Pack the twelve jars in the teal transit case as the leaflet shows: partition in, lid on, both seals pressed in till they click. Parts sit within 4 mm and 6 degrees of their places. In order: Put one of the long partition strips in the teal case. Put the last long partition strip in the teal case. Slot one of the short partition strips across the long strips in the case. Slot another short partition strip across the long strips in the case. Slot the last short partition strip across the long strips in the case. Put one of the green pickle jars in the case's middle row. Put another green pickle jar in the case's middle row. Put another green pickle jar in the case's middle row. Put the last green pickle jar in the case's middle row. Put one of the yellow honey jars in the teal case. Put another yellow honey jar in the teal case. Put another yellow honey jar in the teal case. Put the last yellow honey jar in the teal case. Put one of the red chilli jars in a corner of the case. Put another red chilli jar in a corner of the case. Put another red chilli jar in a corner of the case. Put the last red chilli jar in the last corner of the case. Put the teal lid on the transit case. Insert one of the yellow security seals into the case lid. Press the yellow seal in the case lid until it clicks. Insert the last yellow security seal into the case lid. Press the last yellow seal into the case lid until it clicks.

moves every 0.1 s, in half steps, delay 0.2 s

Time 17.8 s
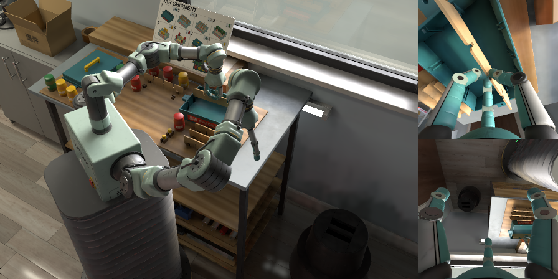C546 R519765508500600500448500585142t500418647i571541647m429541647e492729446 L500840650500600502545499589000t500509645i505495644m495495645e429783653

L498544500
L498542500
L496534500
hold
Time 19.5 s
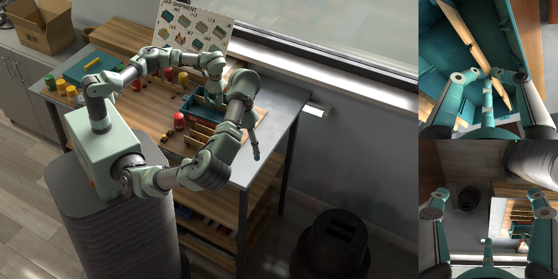C546 R519765508500600500448500585142t500418647i571541647m429541647e492729446 L500849650500600502545499589008t500514646i509493645m492493646e429789653

L481434509i504499501
L454436529
L427450549498502500500
L402470568498504500500
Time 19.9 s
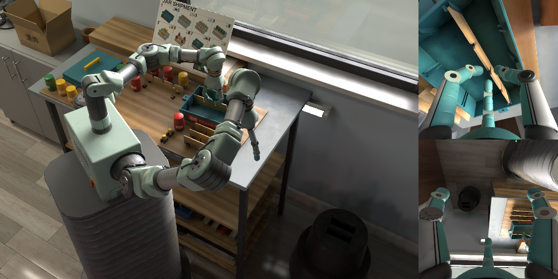C546 R519765507500600500448500585142t500418647i571541647m429541647e492729446 L497839651500600502545498589025t500521647i517490646m482489646e426783655

L392486575498506500500
L389496579500506500500
L388498577500506500500
L388498577498506502500
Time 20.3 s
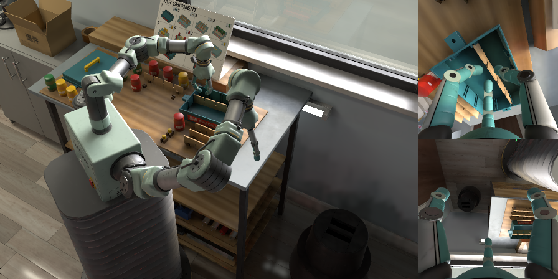C546 R519765508500600500448500585142t500418647i571541647m429541647e492729446 L483836662500600501547499588025t500521647i517490646m482489646e409780663

L388498575498506502500
L388498577
L390504575500504500500
L400518568500504500500
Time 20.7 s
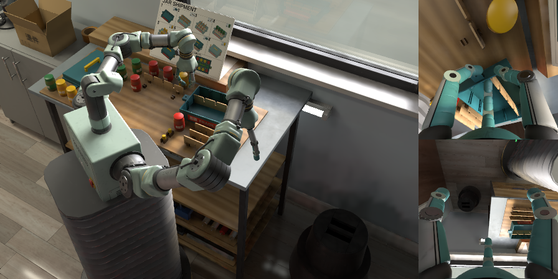C546 R519765508500600500448500585142t500418647i571541647m429541647e492729446 L464836675500600500550500586025t500521647i517490646m482489646e391780668

L415532557500504500500
L442540538
L469538520
L490524505
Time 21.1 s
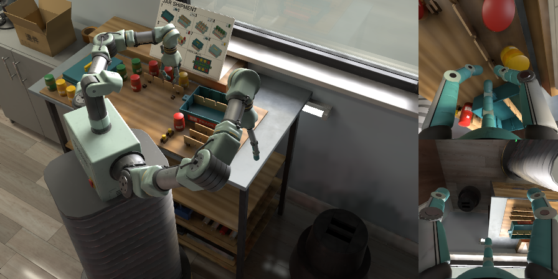C546 R519765508500600500448500585142t500418647i571541647m429541647e492729446 L447840687500600500552500585025t500521647i517490646m482489646e378783669

hold
hold
hold
L498496498
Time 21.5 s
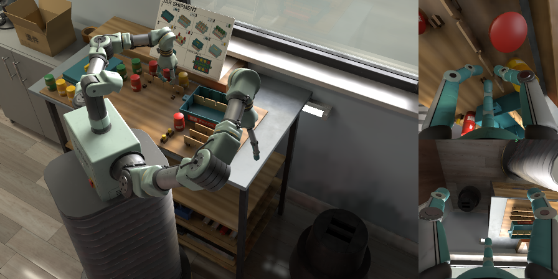C546 R519765508500600500448500585142t500418647i571541647m429541647e492729446 L445844689500600500552500585025t500521647i517490646m482489646e377784669

hold
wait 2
L502496496
hold
hold
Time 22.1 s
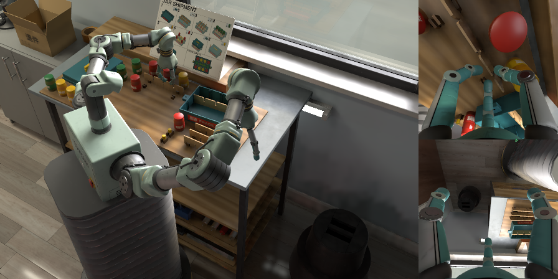C546 R519765508500600500448500585142t500418647i571541647m429541647e492729446 L445844688500600500552500585025t500521647i517490646m482489646e377784669

L498498498
L498498498
hold
L496498498
L492500500
L490508501
L492520500
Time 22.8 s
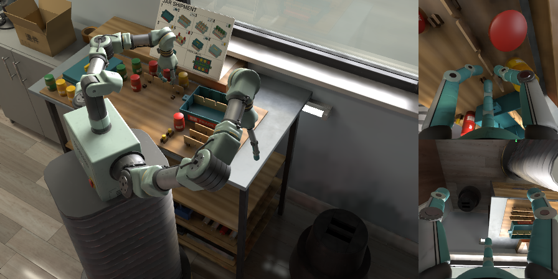C546 R519765508500600500448500585142t500418647i571541647m429541647e492729446 L445844688500600500552500585025t500521647i517490646m482489646e377784669

L496528498
L498528498
L500520498
L500510498500500498500
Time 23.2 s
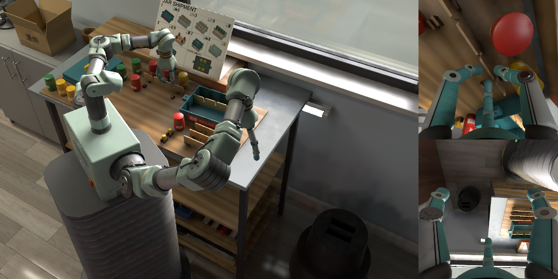C546 R519765508500600500448500585142t500418647i571541647m429541647e492729446 L444849689500600500552500585025t500521647i517490646m482489646e376786669

hold
hold
L498496498
hold
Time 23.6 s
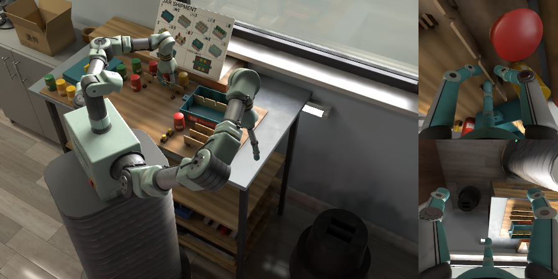C546 R519765508500600500448500585142t500418647i571541647m429541647e492729446 L444850689500600500552500585025t500521647i517490646m482489646e376787669

Lt500494500i496502500m504503500
hold
Lt500494500i496502500m504503500
Lt500494500i496503500m504503500
Lt500494500i496503500m504502500
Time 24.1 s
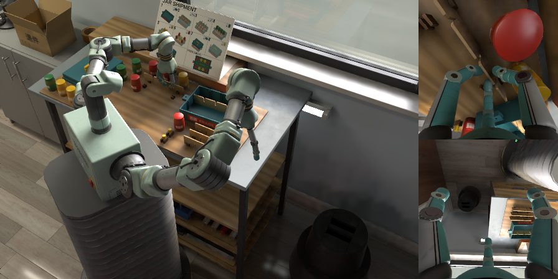C546 R519765508500600500448500585142t500418647i571541647m429541647e492729446 L444850689500600500552500585017t500515647i514491647m485491646e376787669

Lt500494500i496503500m504502500
Lt500499500i499500500m505503500
Lt500500499m505503500
Lm506504499
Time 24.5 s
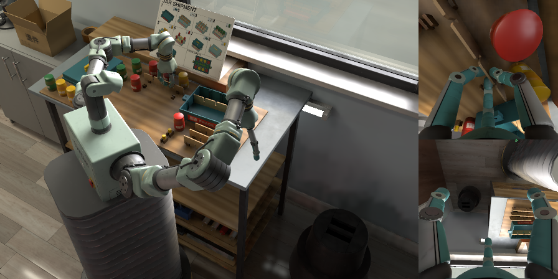C546 R519765508500600500448500585142t500418647i571541647m429541647e492729446 L444850689500600500552500585008t500510648i511493647m489493647e376787669

Lm506504499
Lt500487494i486508492m514509491
Lt500477487i474515481m525516479
Lt500470479i469519471m532520467
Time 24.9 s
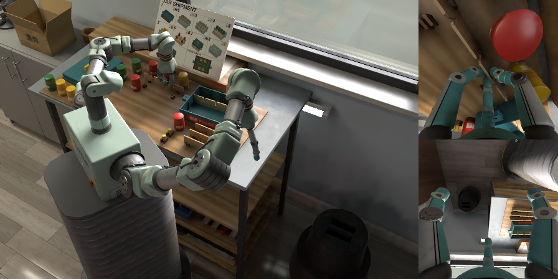C546 R519765508500600500448500585142t500418647i571541647m429541647e492729446 L444850689500600500552500585003t500511647i509494646m494495647e376787669

Lm530520469
L498490498i471518473
L498476498
L502454494
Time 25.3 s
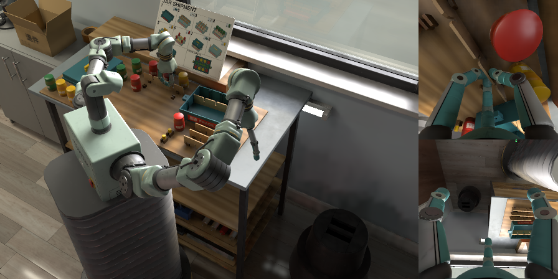C546 R519765508500600500448500585142t500418647i571541647m429541647e492729446 L444850689500600500552500585000t500509646i506495644m496495646e376787669

L507430490
L524416472
L547416449498500500500
L570430426
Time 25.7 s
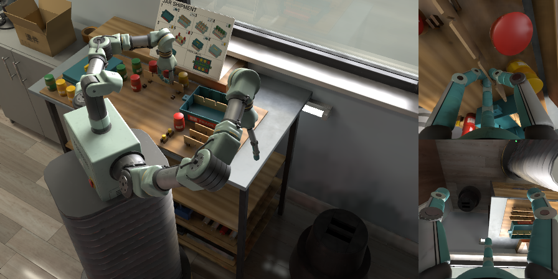C546 R519765508500600500448500585142t500418647i571541647m429541647e492729446 L445841688501600500552500585000t500509646i506495644m496495646e376783669

L585448413498498500500
L593466406498496498500
L594480402
L594486400496496498500
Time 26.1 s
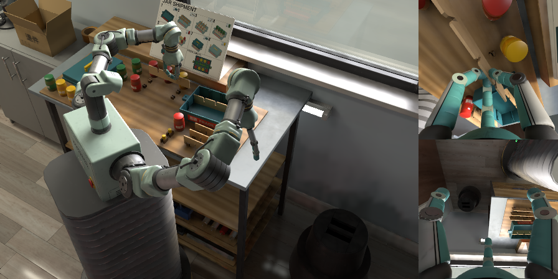C546 R519765508500600500448500585142t500418647i571541647m429541647e492729447 L457831676501600499552500586000t500509646i506495644m496495646e388778668

L592490402496496498500
L592492402
L594494402498496496500
L594494402498496496500
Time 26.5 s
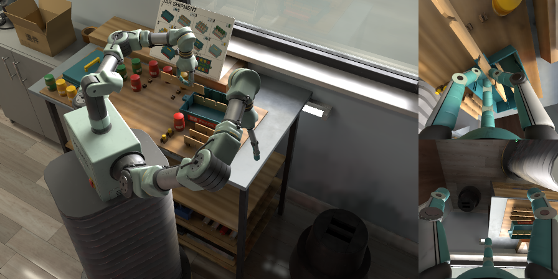C546 R519765508500600500448500585142t500418647i571541647m429541647e492729446 L473829660501600497550502587000t500509646i506495644m496495646e404778665

L594496402496496496500
L589498406
L581504415
L562508434
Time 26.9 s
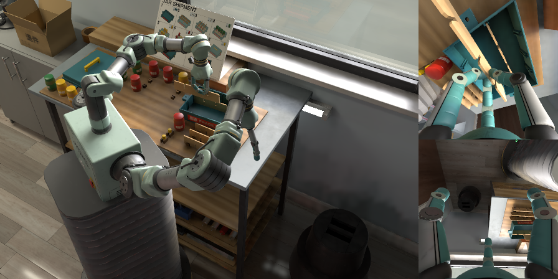C546 R519765508500600500448500585142t500418647i571541647m429541647e492729446 L490829643503600496548502588000t500509646i506495644m496495646e421778658

L538516460
L515514481
Lm529521470
hold
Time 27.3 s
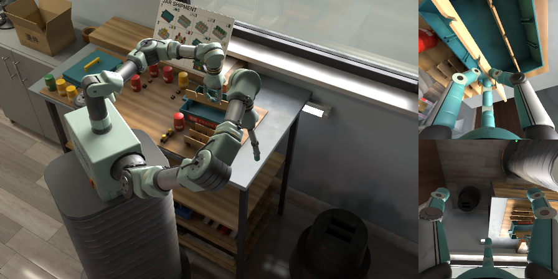C546 R520765507500600500448500585142t500418647i571541647m429541647e492729446 L501831632503600495548503588000t500509646i506495644m496495646e431780652

hold
hold
L498498500
hold
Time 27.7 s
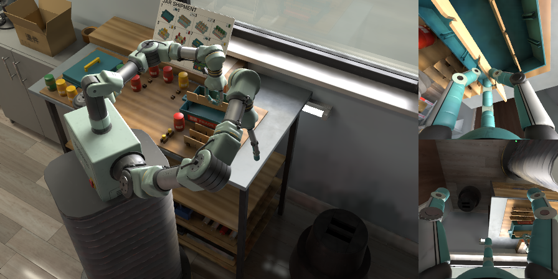C546 R519765508500600500448500585142t500418647i571541647m429541647e492729446 L501832632503600495548503588000t500509646i506495644m496495646e431780652

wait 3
L496498500
hold
hold
L496506502502498498500
L496514502504498496500
L496520500504498496500
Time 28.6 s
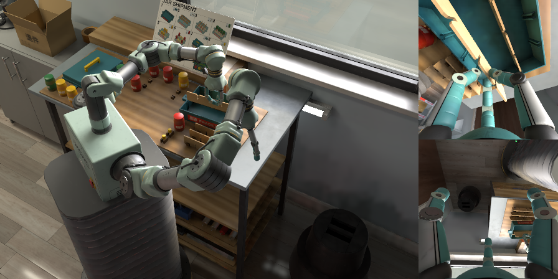C546 R519765508500600500448500585142t500418647i571541647m429541647e492729446 L501832632503600495548502588000t500509646i506495644m496495646e430780652

L496520500
L492514502
L488508505
L490506505502500502500t500471480m528521471
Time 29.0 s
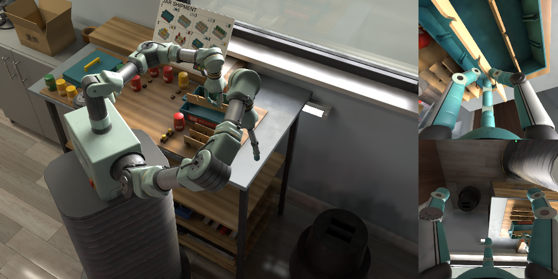C546 R519765508500600500448500585142t500418647i571541647m429541647e492729446 L501835632505600497547500588000t500509646i506495644m496495646e430783653

L494510500504500506500
L498516498504500508500
L500518498504498508500
L500512500
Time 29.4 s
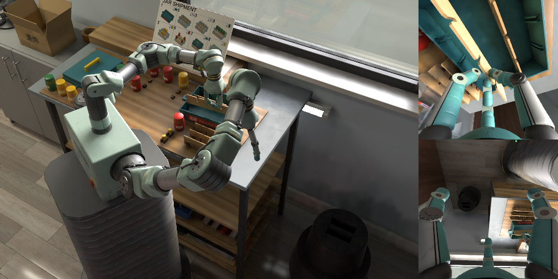C546 R520765507500600500448500585142t500418647i571541647m429541647e492729446 L500837632504600499547499588000t500509646i505495644m495495646e430783652

hold
L496500500500500502500
hold
hold
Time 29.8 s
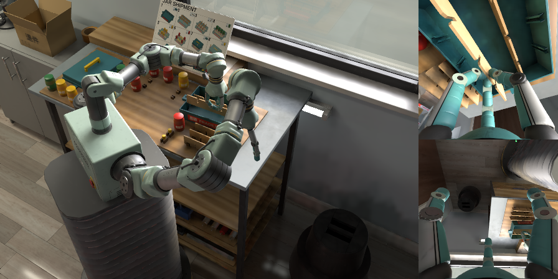C546 R519765508500600500448500585142t500418647i571541647m429541647e492729446 L501839632501600500546499589000t500509646i505495644m495495646e432784651

L496510502
L496524502
L496540500
L494546500
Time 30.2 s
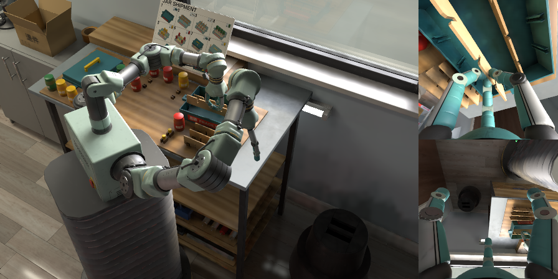C546 R519765507500600500448500585142t500418647i571541647m429541647e492729446 L501840632501600500547500588000t500509646i505495644m495495646e432784651

L492544502
L492550502t500472481m531520470
L492550502
L492550502
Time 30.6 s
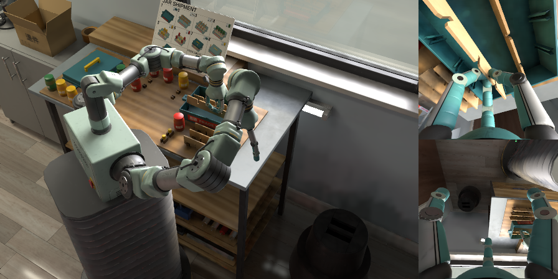C546 R519765507500600500448500585142t500418647i571541647m429541647e493729447 L501843632502600501547498588000t500508646i505495644m495495646e432786651

hold
hold
hold
L492538500498500504500m530521470
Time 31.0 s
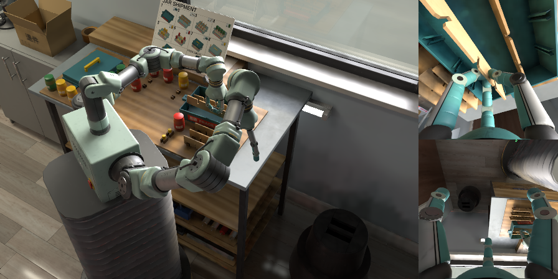C546 R519765507500600500448500585142t500418647i571541647m429541647e493729447 L501844632503600501547498589000t500507645i505494643m496494646e432787651

L494528500
L494516500500500502500
L494506500500500500500
L494498500500500496500
L494494502498500494500
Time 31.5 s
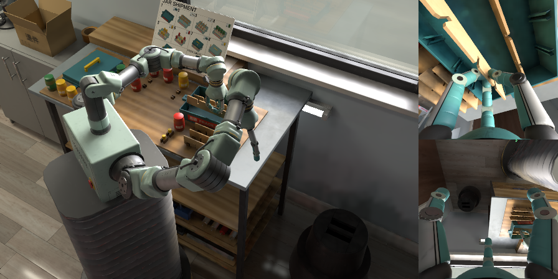C546 R519765508500600500448500585142t500418647i571541647m429541647e493729447 L501843632503600501547498588000t500507645i505494644m496494646e432786651

L494490502496500492500
L494488502496500494500
L494488502496500494500
hold
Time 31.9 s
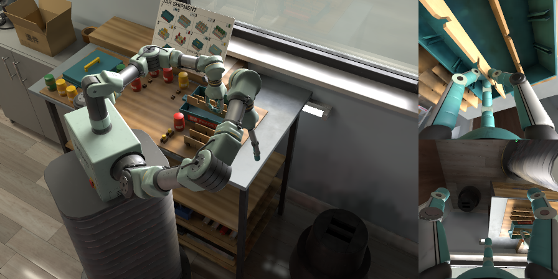C546 R520765508500600500448500585142t500418647i571541647m429541647e492729446 L501843632506600499547498588000t500508646i505494644m495494646e430787653

Lt500473481
L496494498500500500500
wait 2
L498500500502500502500
L500504498502500504500
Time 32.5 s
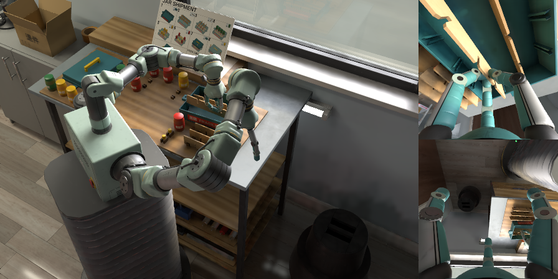C546 R519765508500600500448500585142t500418647i571541647m429541647e492729446 L501842633507600498547499588000t500508646i505494644m495494646e429787654

L500508498504500506500
L500508500504500506500
L498506500
hold
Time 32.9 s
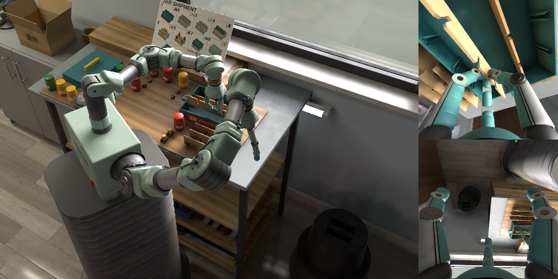C546 R519765507500600500448500585142t500418647i571541647m429541647e492729446 L501843632504600500547498588000t500508646i505494644m495494646e431786652

hold
hold
L498504500t500485492i484511489m517512487
L496502500t500501500i499500500m501500500
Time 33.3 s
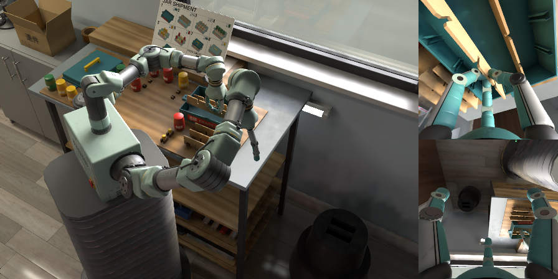C546 R519765507500600500448500585142t500418647i571541647m429541647e492729446 L501843632503600501547498588000t500508646i505494644m496494646e432786652

Lt500502500i501499500m499500500
L496500500t500502500i502499500m498499500
Lt500503499i503499499m498499499
L496498500500500502500t500508500i507497500m492497499
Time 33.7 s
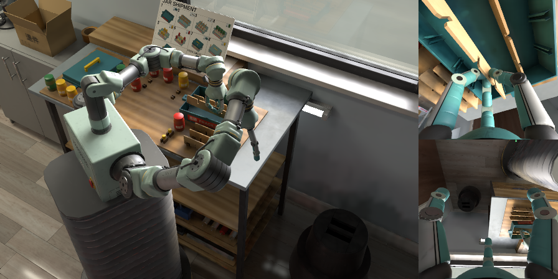C546 R519765508500600500448500585142t500418647i571541647m429541647e492729446 L501843632503600501547498588004t500510646i507492645m493492647e431786652

L494492500505500512500t500510500i510497501m488496499
L490484503509500521500t500507501i509498502m489497500
L478480507509500521500m495499501
L465482514507500516500i502500501
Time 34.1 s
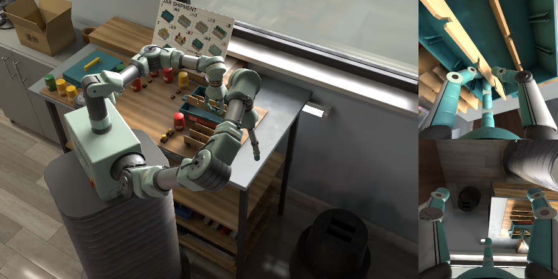C546 R519765508500600500448500585142t500418647i571541647m429541647e492729446 L501843633498600503547499588023t500520646i516489645m483489646e434784650

L449486523504500508500
L438488532
L432488536
L430488538
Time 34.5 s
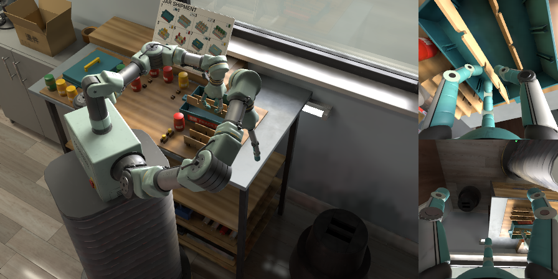C546 R520765507500600500448500585142t500418647i571541647m429541647e492729446 L494840636490599506547499588026t500521647i518489646m482489646e431780652

L430488536
L432490534
L442490530
L453492523
